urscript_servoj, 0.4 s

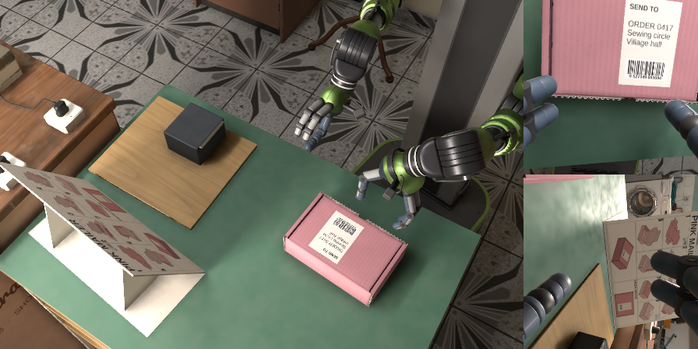R joints -22 -23 133 -9 -83 17, 469 -126 970, 93 6 -37, 37 3 93, 60, tips 0 -39 145, 12 38 147, -12 38 146. L joints -3 2 121 43 -97 109, 506 113 978, 27 -8 -96, 9 -99 11, 81, tips 0 50 146, 12 -48 147, -12 -48 147. Torso joints 658. Base. Camera 1075 354 1989, -38 -40 -83, -68 73 -4
servoj([-0.3819, -0.4012, 2.3135, -0.1516, -1.4437, 0.2925]) # right
rq_move(135) # right
set_thumb([0.000, -0.039, 0.145]) # right
set_index([0.012, 0.038, 0.147]) # right
set_middle([-0.012, 0.038, 0.146]) # right
servoj([-0.0565, 0.0419, 2.1169, 0.7559, -1.6899, 1.9105]) # left
rq_move(92) # left
set_thumb([0.000, 0.050, 0.146]) # left
set_index([0.012, -0.048, 0.147]) # left
set_middle([-0.012, -0.048, 0.147]) # left
set_torso([0.658])
set_base([0.000, 0.000, 0.0000])

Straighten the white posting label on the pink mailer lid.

servoj([-0.3807, -0.4010, 2.3111, -0.1514, -1.4422, 0.2925]) # right
rq_move(133) # right
servoj([0.0696, -0.0119, 2.2401, 0.8722, -1.7225, 1.8459]) # left
set_thumb([0.000, 0.049, 0.146]) # left
set_base([0.000, 0.000, -0.0001])
